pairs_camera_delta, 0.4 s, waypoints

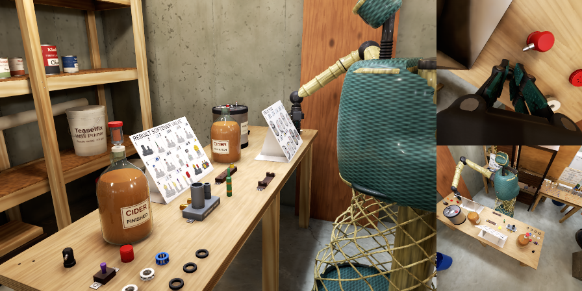R 506 -82 2145, 4 96 27, 2 -27 96, 13. Base. Camera 564, -4 -96 -27

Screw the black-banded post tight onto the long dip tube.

position x=-1 y=-17 z=-5 rotation rx=-0.1 ry=-0.5 rz=+0.3 grip=-5
